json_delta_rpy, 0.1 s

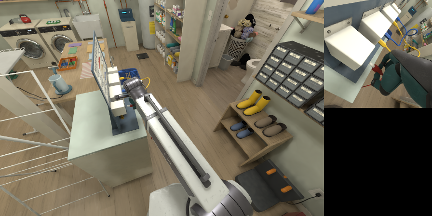R 562 344 1090, -18 -6 -98, 93 31 -19, 0, tips 19 35 104, 19 60 102, 7 32 70, -8 29 64, -17 31 56. Base. Head 0 49. Camera 32 172 1682, 66 0 -75, 0 -100 0

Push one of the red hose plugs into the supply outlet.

{"arm": {"position": {"x": 0.0, "y": 3.2, "z": -3.2}, "rotation": {"roll": 0.5, "pitch": 0.0, "yaw": -0.5}}}
